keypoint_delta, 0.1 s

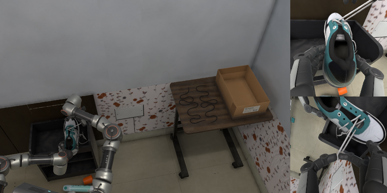R -455 1637 1128, 3 100 -3, -69 4 72, 1, tips 0 -12 129, 23 78 145, 0 7 131, -23 78 145. L -541 1742 1018, 1 42 91, 100 1 -2, 74, tips 0 48 145, 23 -40 147, 0 -43 147, -23 -48 147. Base. Camera 2212, -1 77 64, 100 2 0

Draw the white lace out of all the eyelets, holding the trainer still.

R520480496496500507504499502t500508496i500501500m500486491r500500500 L500501500485500501515500500t500474497i500511499m500515498r500514499 B500500500
